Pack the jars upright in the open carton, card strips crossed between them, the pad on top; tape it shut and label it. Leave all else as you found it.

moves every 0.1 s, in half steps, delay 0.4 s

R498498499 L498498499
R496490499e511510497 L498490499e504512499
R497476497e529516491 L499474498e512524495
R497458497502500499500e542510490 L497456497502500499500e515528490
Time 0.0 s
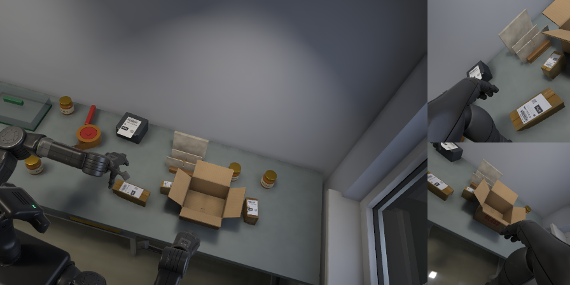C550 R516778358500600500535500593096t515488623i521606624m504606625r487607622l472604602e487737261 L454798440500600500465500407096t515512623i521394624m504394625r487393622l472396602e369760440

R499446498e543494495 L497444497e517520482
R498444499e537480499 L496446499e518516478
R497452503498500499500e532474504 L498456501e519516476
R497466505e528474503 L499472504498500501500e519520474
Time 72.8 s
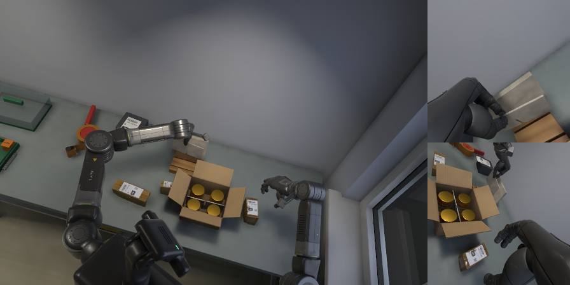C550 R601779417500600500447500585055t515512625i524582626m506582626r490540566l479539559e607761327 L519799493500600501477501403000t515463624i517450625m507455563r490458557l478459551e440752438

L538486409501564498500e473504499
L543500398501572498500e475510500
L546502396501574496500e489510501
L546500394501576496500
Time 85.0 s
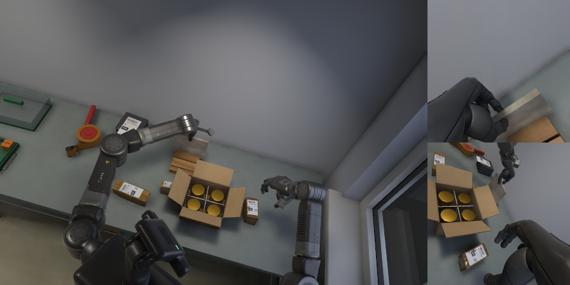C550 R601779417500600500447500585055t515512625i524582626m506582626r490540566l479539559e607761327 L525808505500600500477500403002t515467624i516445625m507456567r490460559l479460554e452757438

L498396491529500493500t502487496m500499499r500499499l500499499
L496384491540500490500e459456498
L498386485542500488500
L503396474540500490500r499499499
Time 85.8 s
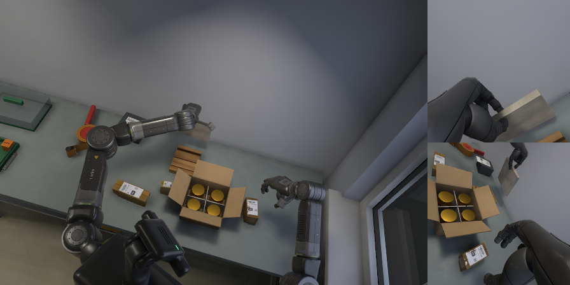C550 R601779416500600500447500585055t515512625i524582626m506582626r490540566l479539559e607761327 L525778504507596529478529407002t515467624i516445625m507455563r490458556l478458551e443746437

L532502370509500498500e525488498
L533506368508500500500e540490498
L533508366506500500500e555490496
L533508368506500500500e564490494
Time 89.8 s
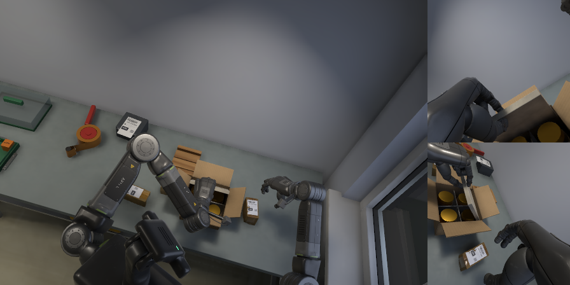C550 R601779416500600500447500585055t515512625i524582626m506582626r490540566l479539559e607761327 L544793431514580559485560422002t515467624i516445625m507455563r490457556l478458551e478730424

Lt500501500i500499500
Lt500502500i500499500
Li500498499
Lt500502500i499497500
Lt500509500i499488500m500502503r500500503l501502502
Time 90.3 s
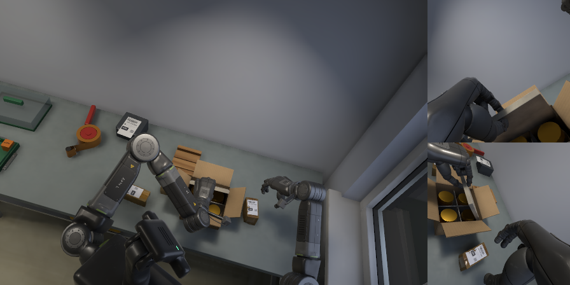C550 R601779416500600500447500585055t515512625i524582626m506582626r490540566l479539559e607761327 L543793431514580559485560422003t515468624i516444626m507455563r490457556l478458551e478730424

Lt500514500i499483500m500501503r500501504l500501503
Lt500513500m500501507r500502507l501502506
Li500491500l500501503
Lm499500506r500500504
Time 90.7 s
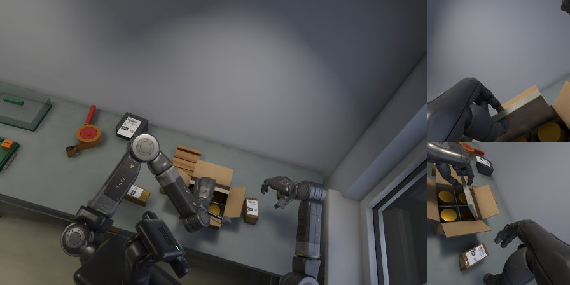C550 R601779416500600500447500585055t515512625i524582626m506582626r490540566l479539559e607761327 L543793431514580559485560422007t515470624i516442626m507455563r490457556l478458551e478730424

Li500499500m499500505r500500502l501501503
Lr500500502
Lm500500502r500500502
Lr500500502l500500502
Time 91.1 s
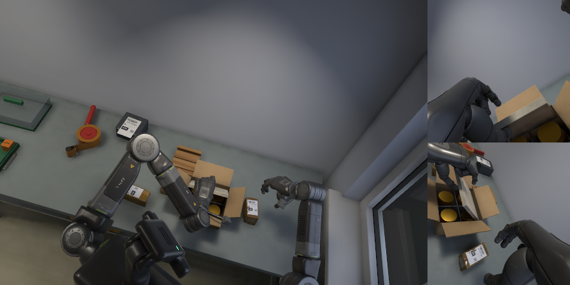C550 R601779416500600500447500585055t515512625i524582626m506582626r490540566l479539559e607761327 L543793431514580559485560422028t515484624i515426626m507456570r490459563l478460556e478730424

Ll500500501
hold
L499500498
L496510491495504505500
L496522484487506509500
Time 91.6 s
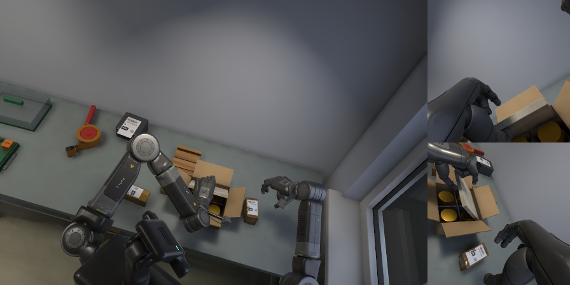C550 R601779416500600500447500585055t515512625i524582626m506582626r490540566l479539559e607761327 L543793431514580559485560422029t515485624i515425626m506457574r490459566l478461560e478730424

L493534478486504507500
L492540475489502503500e512520501
L492544475491500502500
L493544480491500504500
L494540484491500502500
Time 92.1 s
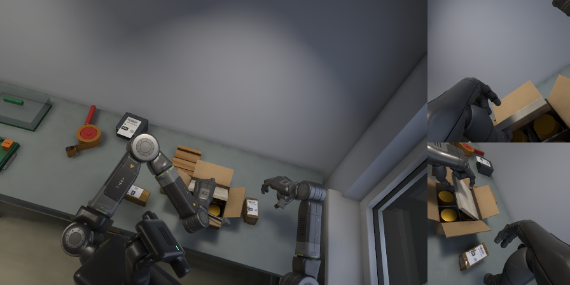C550 R601779416500600500447500585055t515512625i524582626m506582626r490540566l479539559e607761327 L543796429513583554481556419029t515485624i515425626m506457574r490459566l478461560e478731424

L495532488491500502500
L496518493
hold
hold
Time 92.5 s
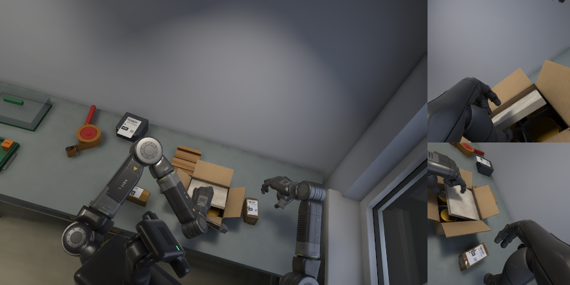C550 R601779416500600500447500585055t515512625i524582626m506582626r490540566l479539559e607761327 L542805425511587548480550416029t515485624i515425626m506457574r490459566l478461560e481736425

hold
hold
hold
L496492493
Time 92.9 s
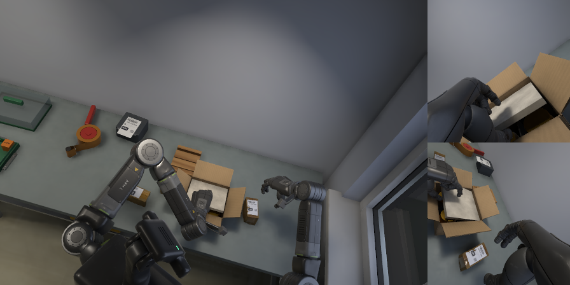C550 R601779416500600500447500585055t515512625i524582626m506582626r490540566l479539559e607761327 L542809423511588546480547414029t515485624i515425626m506457574r490459566l478461560e482739425

L494484484
L492476477
L490468475e503476490
L492442481t501498500
L496414493t501497500
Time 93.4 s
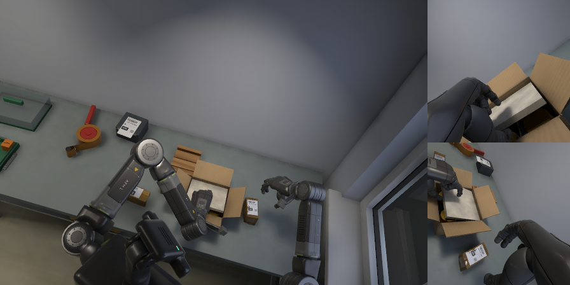C550 R601779416500600500447500585055t515512625i524582626m506582626r490540566l479539559e607761327 L542808423511588546480547414029t515485624i515425626m506457574r490459566l478461560e482739425

L496406499t500497500
L498416499e471450492
L498438499
L498460499
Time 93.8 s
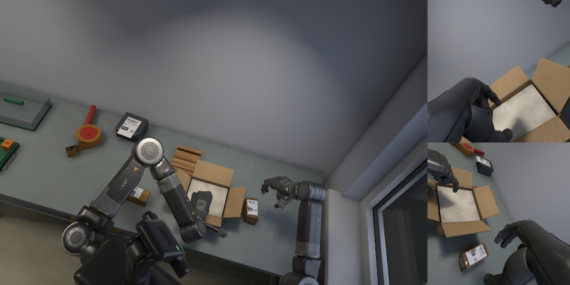C550 R601779416500600500447500585055t515512625i524582626m506582626r490540566l479539559e607761327 L541802419511588546480547414029t515485624i515425626m506457574r490459566l478461560e482734424

L498482499
hold
hold
L496498499
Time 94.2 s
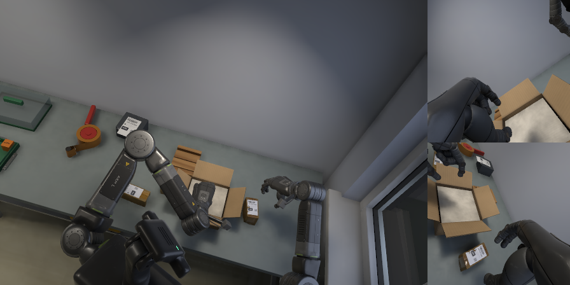C550 R601779416500600500447500585055t515512625i524582626m506582626r490540566l479539559e607761327 L541785419511588546480547414026t515482624i515425626m506457574r490459566l478461560e476725423

hold
Lt500502501i500497500m500500501
Lt500514501i500483498m499496511r500501505l501500501
Lt500534497i501463492m498473535r499491529l501500515
Lt498544488i504456486m498435538r496456548l497479540
Lt499538485i503463484m499421522r498418535l492437539
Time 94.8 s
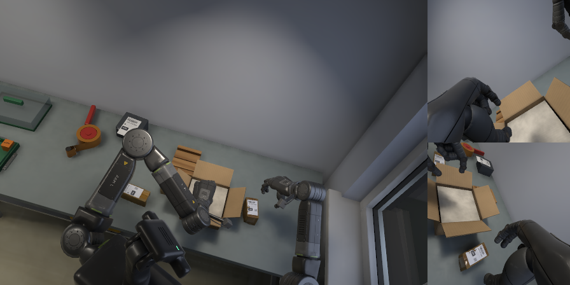C550 R601779416500600500447500585055t515512625i524582626m506582626r490540566l479539559e607761327 L541783418511588546480547414026t515482624i515425626m506457574r490459566l478461560e475724422

Lt498524485i504480488m500441502r499418509l489416510
Lt501512490i503491494m500473494l492437489
Lm500489495l499472483
Lt502502497i501498499r500495497l501491491
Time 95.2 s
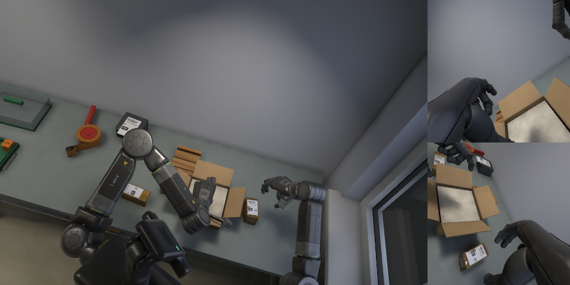C550 R601779416500600500447500585055t515512625i524582626m506582626r490540566l479539559e607761327 L541783419511588546480547414084t514511623i516392619m504433608r489452596l479461577e475724422

Rt505502500i500503500m500501500 Ll501495494
Rt530518498i501519498m500511501r500500505l500500502 Ll500497496
Rt551541486i502538489m500535499r498510535l500499514
Rt549562468i502548479m499555489r494552554l493522540
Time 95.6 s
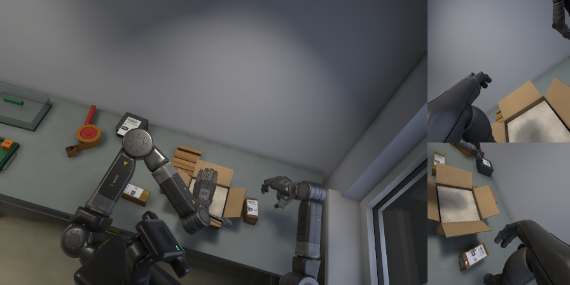C550 R601779416500600500447500585055t515512625i524582626m506582626r490540566l479539559e607761327 L541783419511588546480547414096t514536607i521371608m504374610r488371605l468380590e475724422

Rt520571455i501537480m498557477r493596532l482564537
Rt488558461i501521486m498538477r494595498l479578514
Rt482534475i501511491r498559477l486563488
Rt490513489i501507493m500506494l495529483
